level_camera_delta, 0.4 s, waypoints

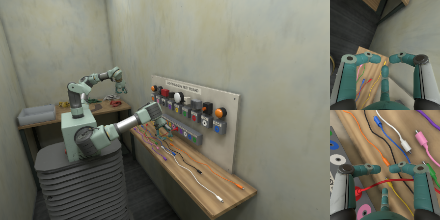R 1 587 1159, 46 81 -37, -57 59 57, 64, tips 0 -19 133, 17 9 133, -71 41 146. L -393 354 1634, 1 81 58, 1 -58 81, 21, tips 0 19 133, 16 -9 133, -16 -9 133. Base. Camera 640, -1 31 95, 100 4 0

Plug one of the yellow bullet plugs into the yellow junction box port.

R499501515499496501496t500493500i500501499m513493500 L500500500500500500501t500500500i500500500m500500500 B500500500
